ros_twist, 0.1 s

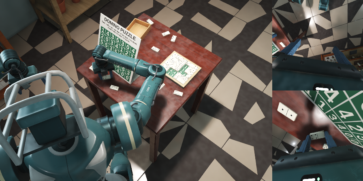R 490 -203 748, 0 0 -100, -9 -100 0, 47. L 395 131 960, 0 0 -100, 0 100 0, 110. Base. Camera -295 -178 1879, 49 -12 -86, -31 -95 -4

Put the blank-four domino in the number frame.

right_twist: {linear: {x: -0.082, y: -0.012, z: 0.035}, angular: {x: 0.00, y: -0.01, z: 0.35}}
right_gripper: {position: 0.037}
left_twist: {linear: {x: 0.000, y: 0.000, z: 0.000}, angular: {x: 0.00, y: 0.00, z: 0.00}}
left_gripper: {position: 0.110}
cmd_vel: {linear: {x: 0.000, y: 0.000}, angular: {z: 0.00}}
